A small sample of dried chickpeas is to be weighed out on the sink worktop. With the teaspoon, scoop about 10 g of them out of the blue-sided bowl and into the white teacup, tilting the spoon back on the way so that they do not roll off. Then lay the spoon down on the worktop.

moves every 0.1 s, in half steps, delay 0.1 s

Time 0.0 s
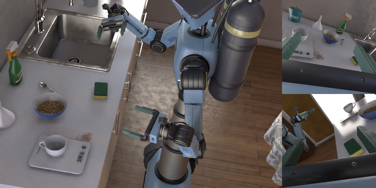C540 R494782683490506401408536511110e562821736 L520781542408506539537481591110e595836560

hold
L486504505498502497500
L466512511494504492500
L439520521491504484500
L417528531490506478500
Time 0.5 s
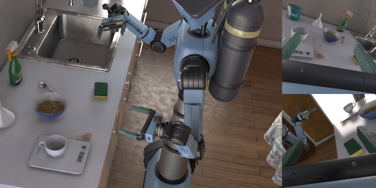C540 R494782683490506401408536511110e562821736 L515783543409511540538482591110e594836558

L405532539486508476500
L405534542484508474500e441482446
L407532545484508474500e432478448
L408532550484508474494e427472451
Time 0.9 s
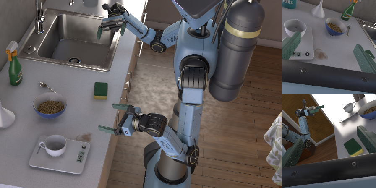C540 R494782683490506401408536511110e562821736 L498788551414529543540484590110e584833548

L411532555484508474500e421468457
L414532558483508475488e414466465
L417530563483508475500e410464475
L421530565483506475492e406462488
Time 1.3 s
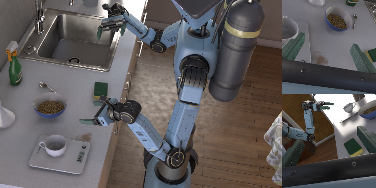C540 R494782683490506401408536512110e562821736 L476796564426551543543488589095e567827539

L423528568484506477500e405462503
L426528572484508477492e403464519
L429526576484508477500e404464533
L434526580485508479492e408464547
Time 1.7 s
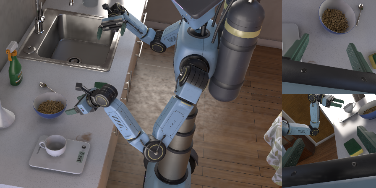C540 R494782683490506401408536512110e562821736 L460802578438568539546491588079e547819539

L436524584483506480500e412464559
L439524587483506480492e416458561
L443522589483506480500e421452562
L447522591485508481497e426442559
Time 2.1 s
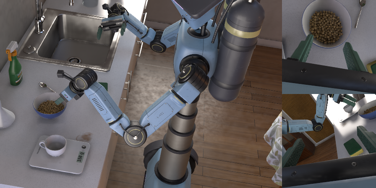C540 R494782683490506401408536512110e562821736 L447808596452581532549494587063e528811550

L449520592485506481500e433438564
L450520593486506483500
L454518598487506482500
L459518599487506482500
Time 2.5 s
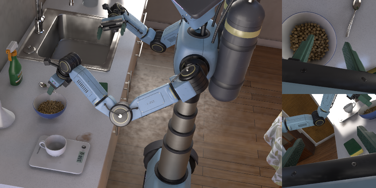C540 R494782683490506401408536512110e562821736 L436813615465590525552497585060e514798565

L466516595487506485500
L472512583489504488500e473422594
L476510570491504491500
L482506551494502495500
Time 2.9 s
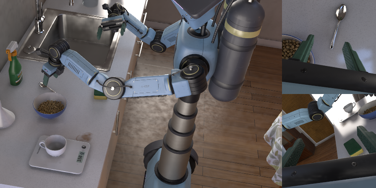C540 R494782683490506401408536511110e562821736 L428816633476596517555499584060e506783586

L491504536495502496500
L497502517
L499500506
hold
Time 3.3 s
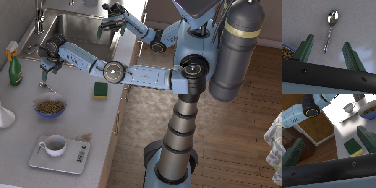C540 R494782683490506401408536511110e562821736 L426817639478597514556500583060e505772599

hold
L507518503500500497485
L511538502499500496472
L512550499497498495500
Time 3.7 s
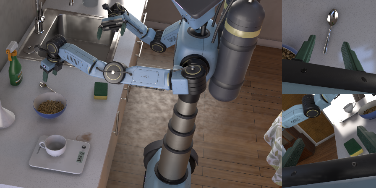C540 R494782683490506401408536511110e562821736 L427819640479597514556500583047e505773599

L509552499498498497489
L507554500498500497500
L504554499
L504544502
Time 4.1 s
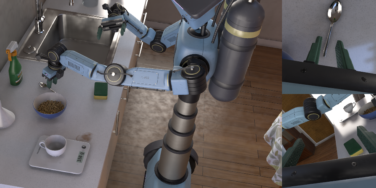C540 R494782683490506401408536511110e562821736 L429829639482598512555500583029e506777600

L503534500
L500518500
L500506500
hold
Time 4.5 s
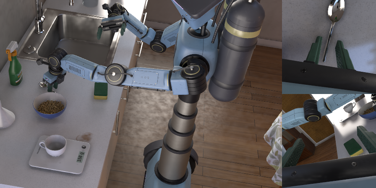C540 R494782683490506401408536511110e562821736 L429836639482598512555500583029e507778602

hold
hold
L500506500
L500510500
L500512500
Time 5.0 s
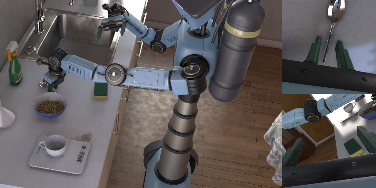C540 R494782683490506401408536511110e562821736 L429837639482598512555500583029e507778602

L500510500
L500512500e502472530
L500512500e502466538
L504512502e501490516
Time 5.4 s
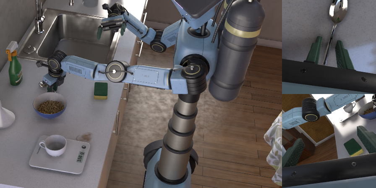C540 R494782683490506401408536511110e562820736 L429839639482598512555500583030e508776605

R498500501 L500500500500500500497e498508497
R497498500 Le498504497
hold
hold
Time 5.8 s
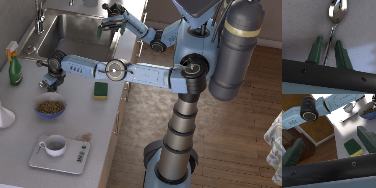C540 R494782683490506401408536511110e562820736 L428839639482598512555500583026e508774607

hold
hold
L500500500500498500496
hold
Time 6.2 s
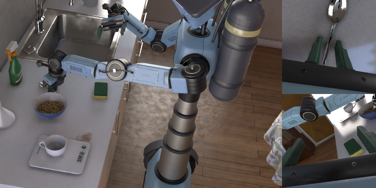C540 R494782683490506401408536511110e562820736 L429839639482598512555500583025e508774607

L503498500
hold
L500500500500502500478
hold
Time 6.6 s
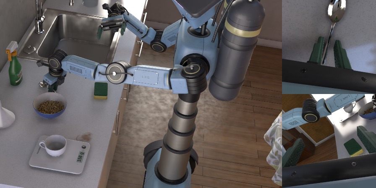C540 R494782683490506401408536511110e562820736 L429839639482598512555500584015e508776605

hold
L500500500
hold
hold
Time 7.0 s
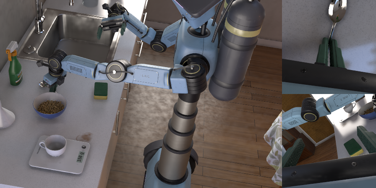C540 R494782683490506401408536511110e562820736 L429839639482598512555500583006e508775606

hold
L498474497
L497446492500502500500e493518459
L500428483500508500500e488510448
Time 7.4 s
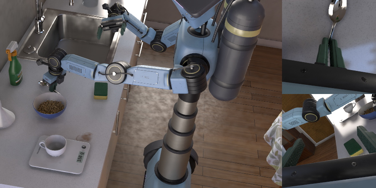C540 R494782683490506401408536511110e562820736 L429835639482598512555500583006e508776605

L504420475500512497500
L506412459500520497500
L507414447499526498500
L506442442499530498500
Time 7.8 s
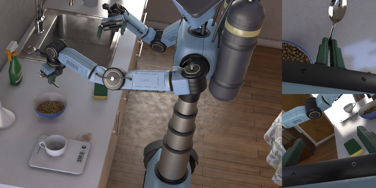C540 R494782683490506401408536511110e562820736 L430818632484598513565500576006e505777593

L504470443498530497500
L504488443497530495500
L503492442497530495500
L504494439494532495500
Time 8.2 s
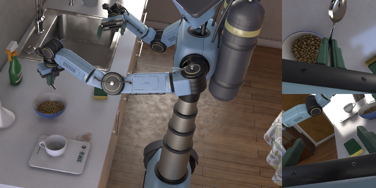C540 R494782683490506401408536511110e562820736 L431812622489598514578500562006e504775584

L504494439491532494500
L502494440489532495500
L502492443489534495500
L500492444487534495500
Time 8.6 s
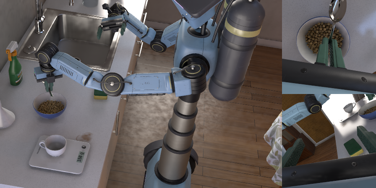C540 R494782683490506401408536511110e562820736 L432810607496600509592500539006e503772578

L499492447487532495500
L500492451486532498500
L500492454487530499500
L497492458487528499500
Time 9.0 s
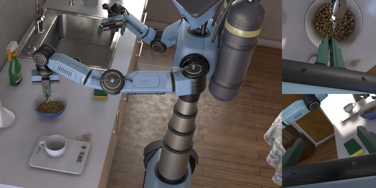C540 R494782683490506401408536511110e562820736 L431809596500600499599500515006e502767576

L498492462489526498500
L500492468489522498500
L501496473490520500500
L501496480491516501500
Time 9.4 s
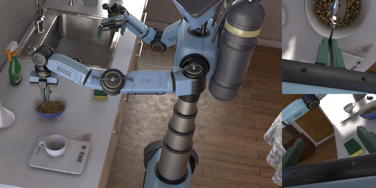C540 R494782683490506401408536511110e562820736 L431807588500600491600499497006e502765574

L500498486494510502500
L500498493497506500500
hold
L500500500500500500500
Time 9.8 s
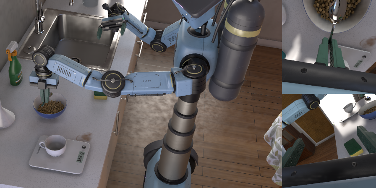C540 R494782683490506401408536511110e562820736 L431807586499599487599499490006e502766572

hold
L500500500
L500500500498500501500
L498500494490498502500
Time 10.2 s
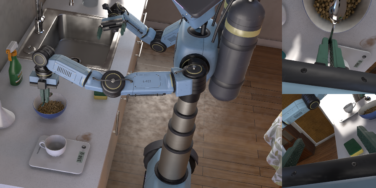C540 R494782683490506401408536511110e562820736 L431807586499599487600500490006e502766572

L500502486480496502500
L499502484472496502500
L499506484467496501500
L500510486464494501500
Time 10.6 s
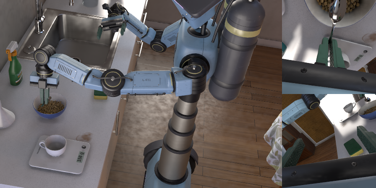C540 R494782683490506401408536511110e562820736 L431807583498597474600500492006e502766574

L499514488465494502500e498496538
L499518491468496503500e499496537
L499520491472496502500
L498524494481498501500
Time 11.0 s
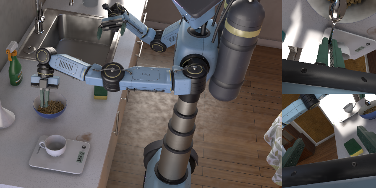C540 R494782683490506401408536511110e562820736 L431810580498587450600500496006e502765582

L497526500488498501500
L500532507497498500500
L501536516504500499500
L499532520510502500500e507506524
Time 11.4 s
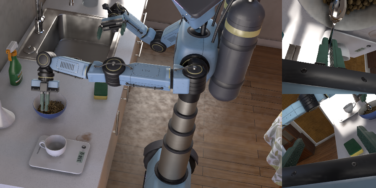C540 R494782683490506401408536511110e562820736 L431817581499582443600500498006e503766593

L500524522513500501500e507500524
L500518524514500500500
L500514524514500500500
L499514520517500500500e494508477
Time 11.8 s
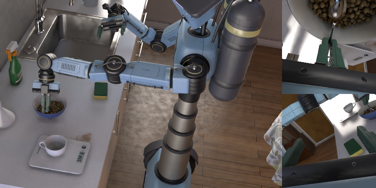C540 R494782683490506401408536511110e562820736 L430821585499586450600500498006e504767597

L499512516517500500500e493510459
L500504510519500499500
L501496509522500500500
L500490507522500500500
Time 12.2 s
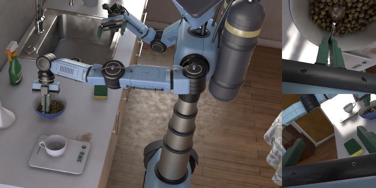C540 R494782683490506401408536511110e562820736 L430823589499593463600500498006e503768590

L498486501524500500500
L500486500527500501500
L501492494529498499500
L501496494533498499500
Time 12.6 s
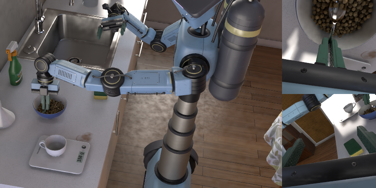C540 R494782683490506401408536511110e562820736 L431821589499598480600501498006e502769579

L499496496535500498500
L499496496534500500500
L498494497534500500500
L499492496534500500500
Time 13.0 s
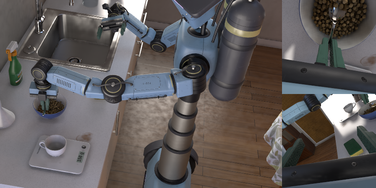C540 R494782683490506401408536511110e562820736 L431820588499600505600501498006e503770569

L499490496533500499500
L500486497534500500500
L499482498536500499500
L500484497532500500500
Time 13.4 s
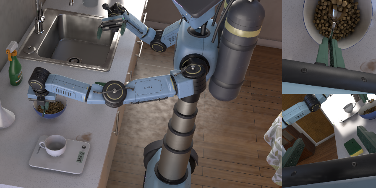C540 R494782683490506401408536511110e562820736 L430817587500595530600501498006e504771563

L500486500524500500500
L500492500514500500500
L500496500
hold
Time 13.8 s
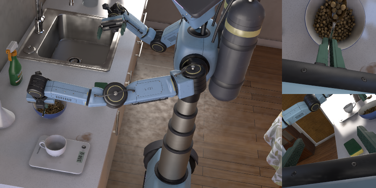C540 R494782683490506401408536511110e562820736 L430815587500589545600501498006e505771561

hold
hold
hold
hold
